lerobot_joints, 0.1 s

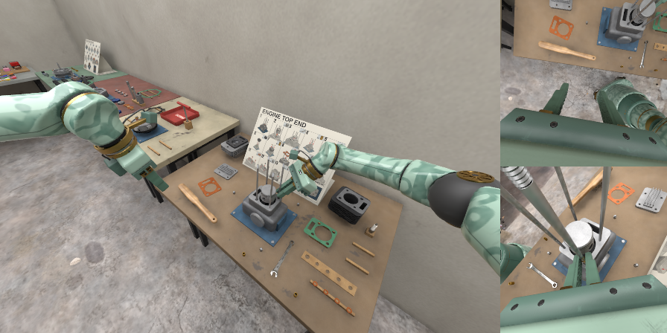R joints 82 26 -99 55 -66 68 -105, 581 -106 137, -5 67 -74, 100 9 1, 9. L joints 121 56 -115 112 -104 78 -13, 485 239 302, 19 -18 -96, -70 -72 0, 55. Torso joints 336. Base. Head 0 41. Camera 150 0 640, 75 0 -66, 0 -100 0
{"right_j1.pos": 81.9, "right_j2.pos": 26.4, "right_j3.pos": -99.2, "right_j4.pos": 55.2, "right_j5.pos": -65.5, "right_j6.pos": 67.6, "right_j7.pos": -104.8, "right_grip.pos": 8, "left_j1.pos": 120.6, "left_j2.pos": 55.9, "left_j3.pos": -114.7, "left_j4.pos": 112.0, "left_j5.pos": -104.0, "left_j6.pos": 77.6, "left_j7.pos": -13.0, "left_grip.pos": 50, "t1.pos": 336.0, "forward.pos": 0.0, "left.pos": 0.0, "turn_left.pos": 0.0, "pan.pos": 0.1, "tilt.pos": 41.4}

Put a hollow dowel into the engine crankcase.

{"right_j1.pos": 81.8, "right_j2.pos": 26.7, "right_j3.pos": -99.1, "right_j4.pos": 55.7, "right_j5.pos": -65.6, "right_j6.pos": 66.6, "right_j7.pos": -104.1, "right_grip.pos": 0, "left_j1.pos": 120.5, "left_j2.pos": 55.8, "left_j3.pos": -114.7, "left_j4.pos": 111.8, "left_j5.pos": -103.9, "left_j6.pos": 77.6, "left_j7.pos": -13.1, "left_grip.pos": 50, "t1.pos": 336.0, "forward.pos": 0.1, "left.pos": 0.0, "turn_left.pos": 0.0, "pan.pos": 0.1, "tilt.pos": 41.4}
